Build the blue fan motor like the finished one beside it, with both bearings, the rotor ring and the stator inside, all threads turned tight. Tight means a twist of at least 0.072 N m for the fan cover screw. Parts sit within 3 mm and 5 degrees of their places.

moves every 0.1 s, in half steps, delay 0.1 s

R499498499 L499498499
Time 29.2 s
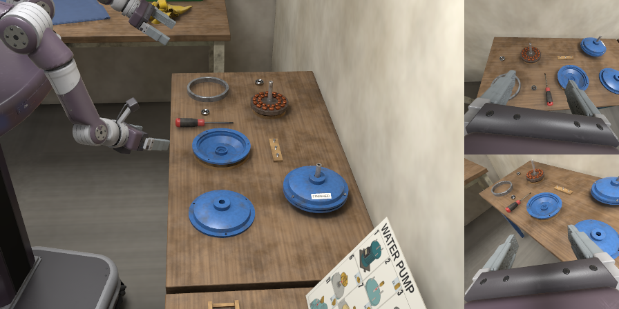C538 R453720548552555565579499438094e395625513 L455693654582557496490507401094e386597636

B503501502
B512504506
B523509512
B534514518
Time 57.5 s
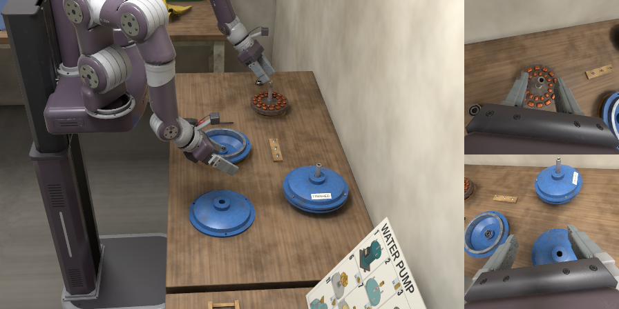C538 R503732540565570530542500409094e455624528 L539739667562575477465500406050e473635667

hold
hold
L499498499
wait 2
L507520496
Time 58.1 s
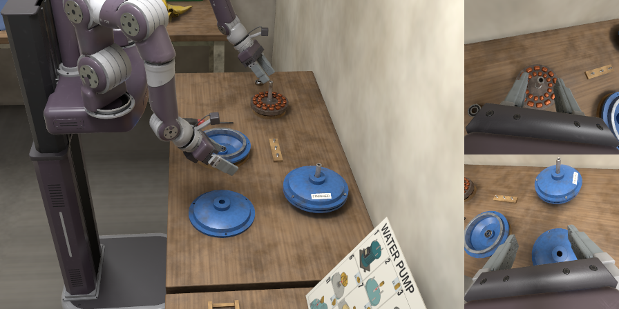C538 R503732540565570530542500409094e455624528 L539739667562575477465500406050e473635667

L515542492
L518558492
L517562494
L507556496
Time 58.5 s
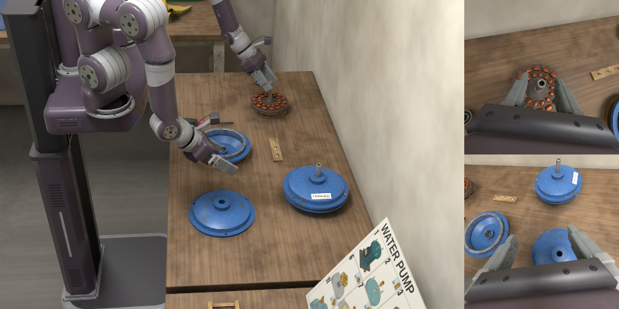C538 R503732540565570530542500409094e455624528 L542749666562575477465500406050e476642667

L501540499
L497522500
hold
hold
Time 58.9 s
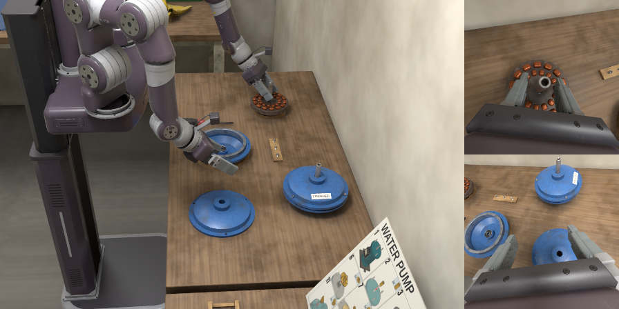C538 R503732540565570530542500409094e455624528 L543757665562575477465500406050e479651667

L500496500500500500460
L499498499500500500460
L499498499500500500460
L497498497500500500482
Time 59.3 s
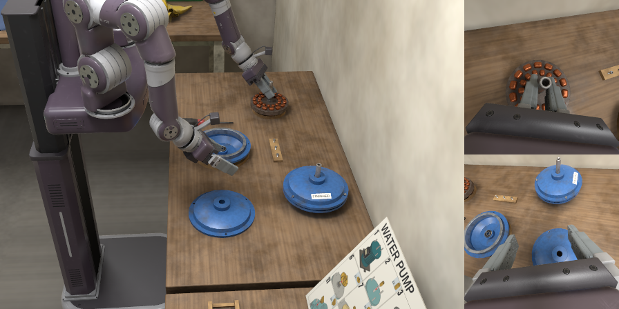C538 R503732540565570530542500409094e455624528 L543756666562575477465500406019e479651667

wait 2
L497486497
L497474497
L497458494
L494448492500502497500
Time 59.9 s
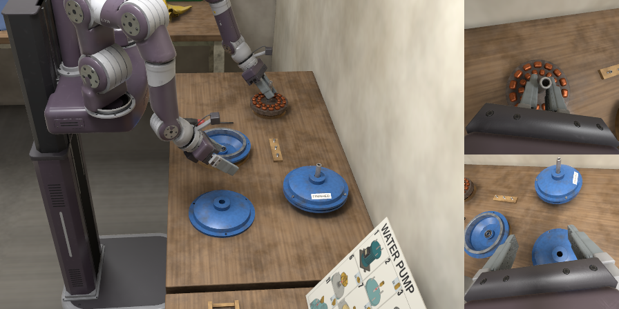C538 R503732540565570530542500409094e455624528 L542756665561576477465500406019e478649667

L481442479500506497500
L474450467501512499500
L466452451500516500500
L459454439500520500500
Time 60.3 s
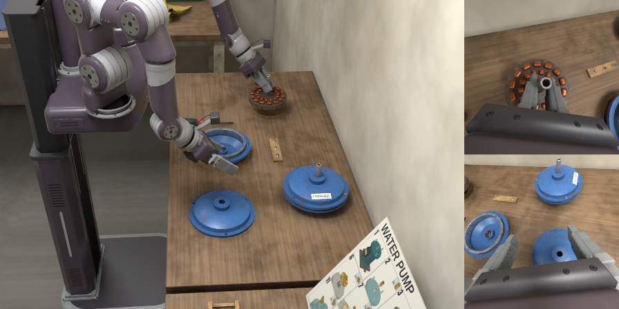C538 R503732540565570530542500409094e455624528 L539747661560576475461500408019e476641664

L450450425500524500500
L442452415500526500500
L438462408500526500500
L435472406499528499500
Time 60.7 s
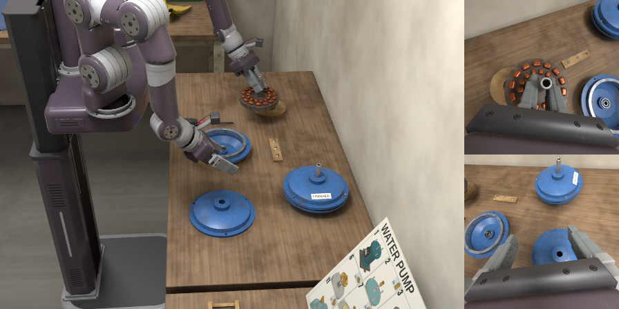C538 R503732540565570530542500409094e455624528 L530740646554577466447500415019e471631658

L435482406499528499500
L434488404499528499500
L434494404497528497500
L435496406497526497500
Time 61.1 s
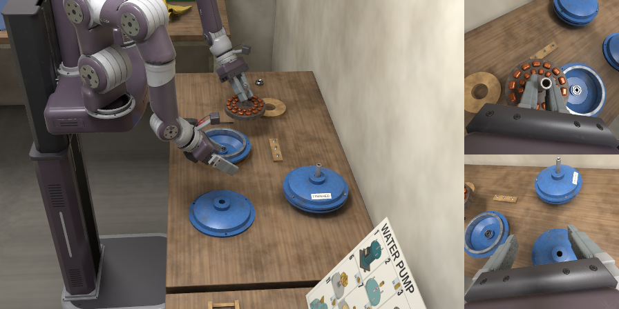C538 R503732540565570530542500409094e455624528 L518738628547577458433500426019e467627648

R497498500 L438498414497524497500
L444500422496524496500
L453502436496522496500
L462504450497518497500
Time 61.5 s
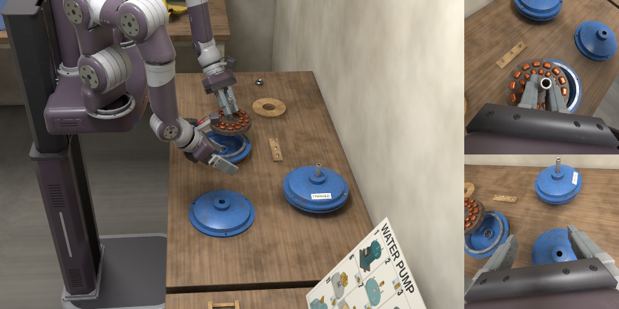C538 R503732540565570530542500409094e455624528 L504740607538576448420500441019e465629639

L475512468497510497500
L485522481
L491522492
L496514499
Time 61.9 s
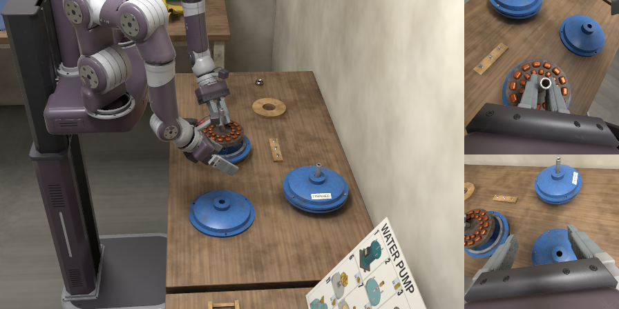C538 R503732540565570530542500409094e455624528 L499744599534576444415500447019e465633634

L499502501
Le514504500
hold
hold
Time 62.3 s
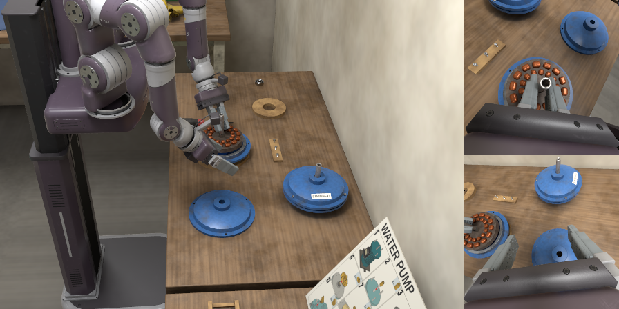C538 R503732540565570530542500409094e455624528 L499748599535575444415500447019e466636633

L496494504
L495498509
L495498509
hold
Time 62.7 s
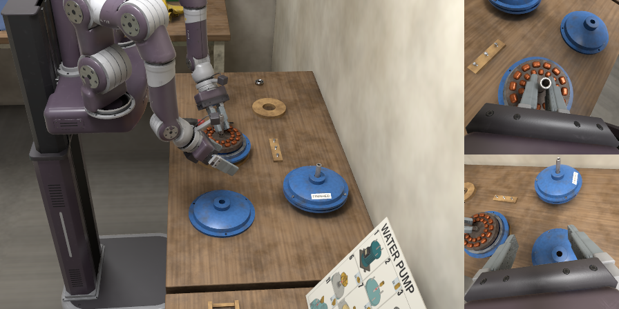C538 R503732540565570530542500409094e455624528 L499749599535575444415500447019e467637633

hold
hold
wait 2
L499490504
hold
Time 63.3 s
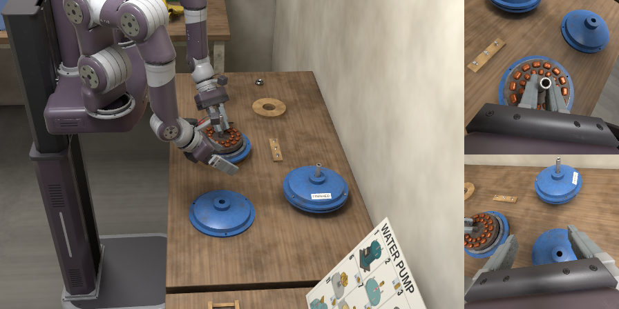C538 R503732540565570530542500409094e455624528 L499749599535575444415500447019e467637634

hold
hold
L494494500
L494500500
L496504502
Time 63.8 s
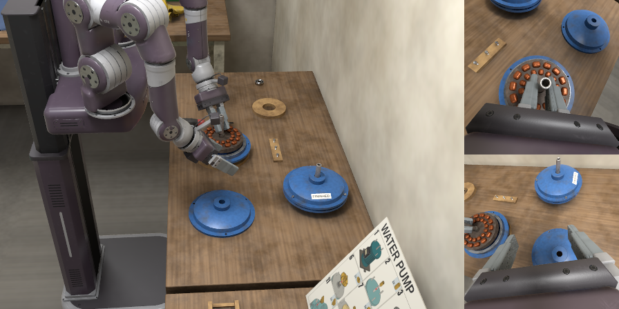C538 R503732540565570530542500409094e455624528 L499750599535575444415500447019e467638634

L496504502
L494504503
L496504504
L496504504
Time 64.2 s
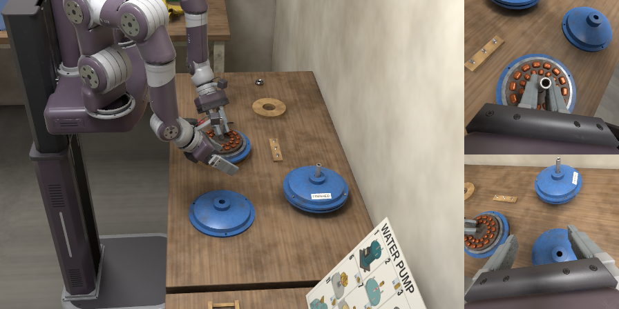C538 R503732540565570530542500409094e455624528 L499753599535575444415500447019e468640633

L494504503
hold
hold
L497500500500500500525
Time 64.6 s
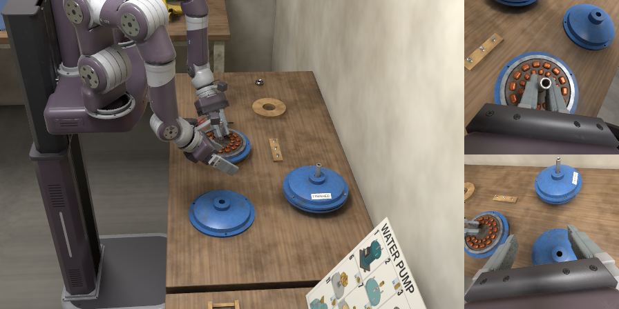C538 R503732540565570530542500409094e455624528 L499755599535575444415500447019e469643633

hold
hold
hold
hold
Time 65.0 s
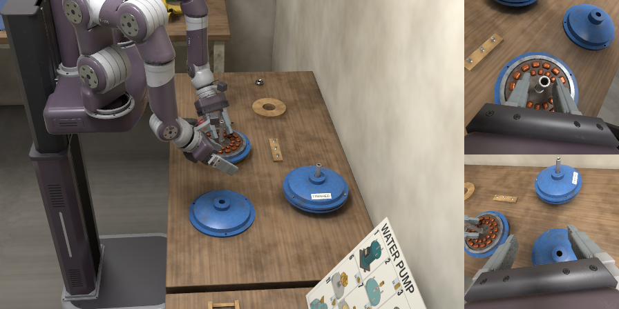C538 R503732540565570530542500409094e455624528 L499755599535575444415500447044e469643633

hold
hold
L489480514
L481460532
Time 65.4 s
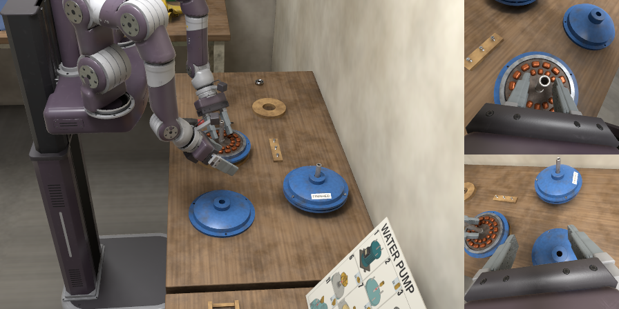C538 R503732540565570530542500409094e455624528 L498755599535575444415500447044e469643633

L475442550
L475438567500498500512
L497462585500488503500
L521490600503476506500
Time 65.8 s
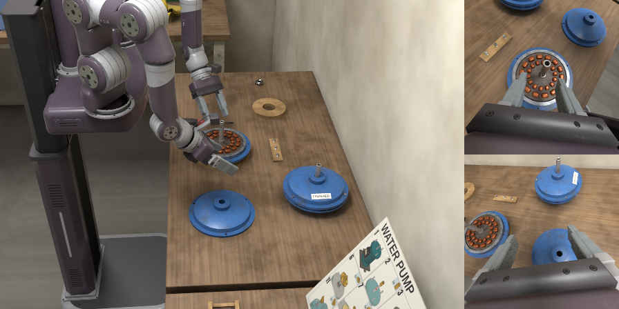C538 R503732540565569530542500409094e455624528 L494743611536575445416500446056e464632641

L535508605506470505500
L538514608504468504500
L537514609506468503500
L537514609506468503500
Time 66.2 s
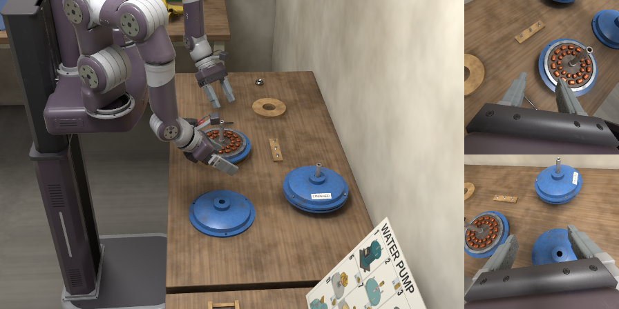C538 R503732540565570530542500409094e455624528 L500745630543577453427499431056e464632655

L537514609504468501500
L538512608503468500500
L537512609503468500500
L536514608503470500500
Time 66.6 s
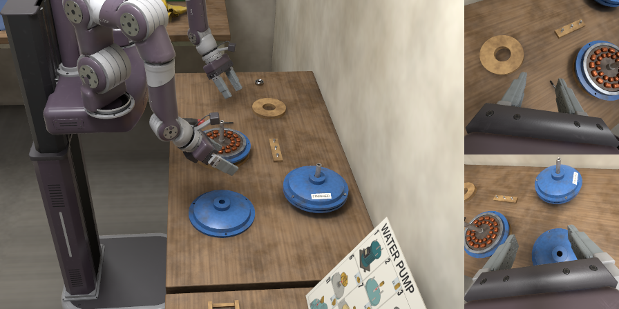C538 R503732540565570530542500409094e455624528 L508748655552579467447499415056e464635666

L537512609501468499500
L537512609501468499500
L537512609503468497500
L537510606501468496500
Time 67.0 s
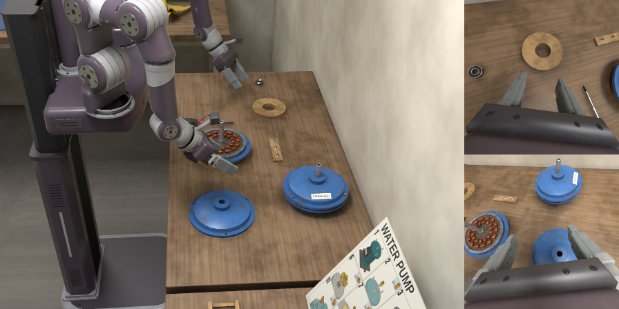C538 R503732540565570530542500409094e455624528 L516751678558578479466500406056e464639676

L537510609501468496500
L537510609500468494500
L535510605500466494500
L532512597500468492500
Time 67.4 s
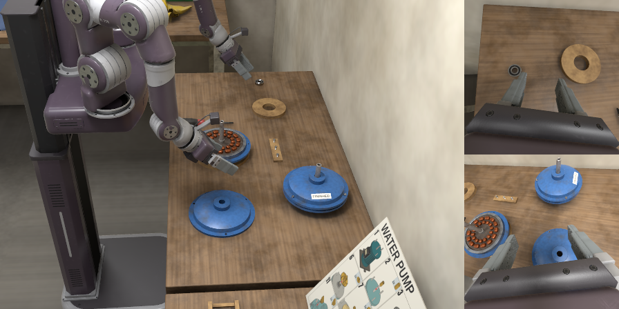C538 R503732540565570530542500409094e455624528 L524754701564576492489500401056e465646685

L529518569500480494500
L525524537
L516518515503496500500
hold
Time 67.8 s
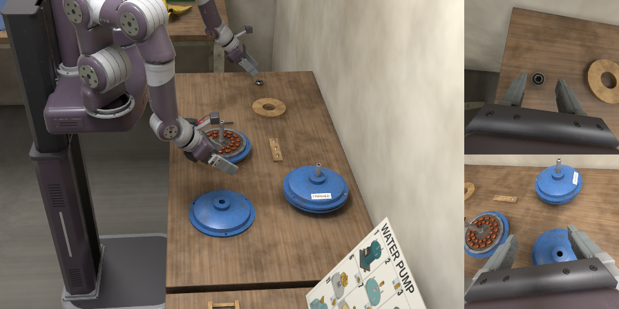C538 R503732540565570530542500409094e455624528 L530759714567574499500499400056e466654690

hold
hold
L511508500
L526520502
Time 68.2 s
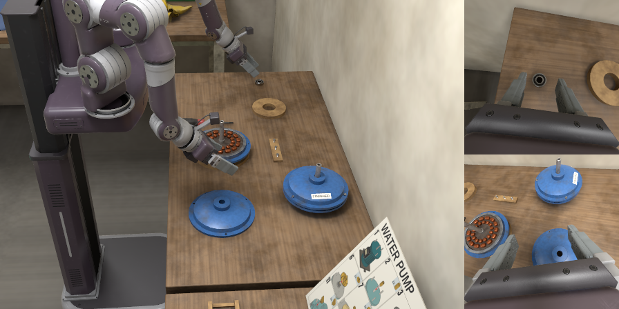C538 R503732540565570530542500409094e455624528 L530759714567574501501500400056e466655689

L527532501
L521536501
L511536500
L501530499
